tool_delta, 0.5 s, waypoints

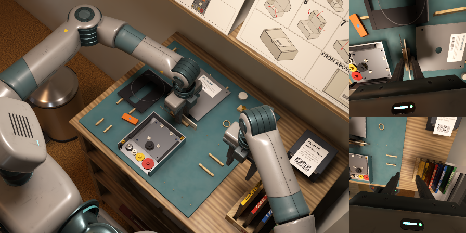R 218 1146 511, 0 100 0, 75 0 -66, 56. L 64 1307 770, 0 100 1, 67 -1 74, 24. Base. Camera 1331, 3 86 51, 100 -3 0

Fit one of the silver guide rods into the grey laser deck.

R500500500 L500500496500500500515 B500500500
